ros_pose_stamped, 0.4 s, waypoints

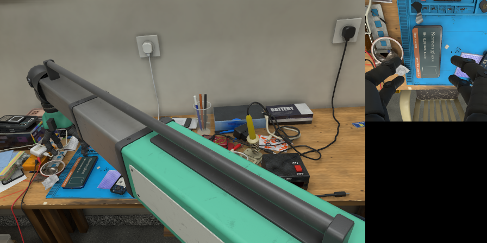R 656 -592 108, -1 0 -100, -100 -1 1, 80, tips 18 -48 147, 18 48 147, -18 48 147, -18 -48 146. Camera 196 73 603, 11 -84 -53, -99 -7 -10
pose: {position: {x: 0.6557, y: -0.5918, z: 0.1083}, orientation: {x: 0.710, y: -0.704, z: -0.001, w: 0.003}}
gripper: {position: 0.0795}
thumb: {thumb_x: 0.0184, thumb_y: -0.0475, thumb_z: 0.1465}
index: {index_x: 0.0184, index_y: 0.0480, index_z: 0.1467}
middle: {middle_x: -0.0184, middle_y: 0.0479, middle_z: 0.1466}
ring: {ring_x: -0.0184, ring_y: -0.0475, ring_z: 0.1464}

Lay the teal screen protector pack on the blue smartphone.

pose: {position: {x: 0.6557, y: -0.5917, z: 0.1382}, orientation: {x: 0.710, y: -0.704, z: -0.001, w: 0.003}}
gripper: {position: 0.0796}
thumb: {thumb_x: 0.0184, thumb_y: -0.0475, thumb_z: 0.1462}
index: {index_x: 0.0184, index_y: 0.0479, index_z: 0.1468}
middle: {middle_x: -0.0184, middle_y: 0.0478, middle_z: 0.1463}
ring: {ring_x: -0.0184, ring_y: -0.0480, ring_z: 0.1463}
